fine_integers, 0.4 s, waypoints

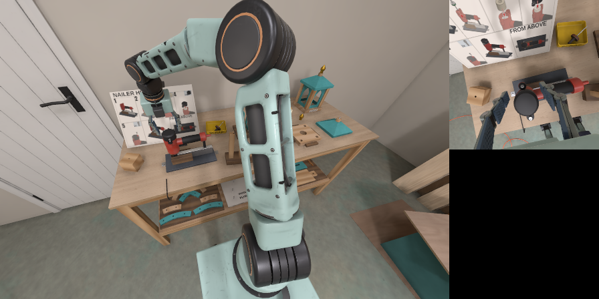R 572 196 203, 25 0 -97, 1 -100 0, 78. Base. Camera -3 111 619, 66 -20 -72, -30 -96 0
57172,19551,20251,-31145,-163,-3986,7820,0,0,0

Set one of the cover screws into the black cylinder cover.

59450,19640,20284,-31414,-95,-33,7820,-2,12,0
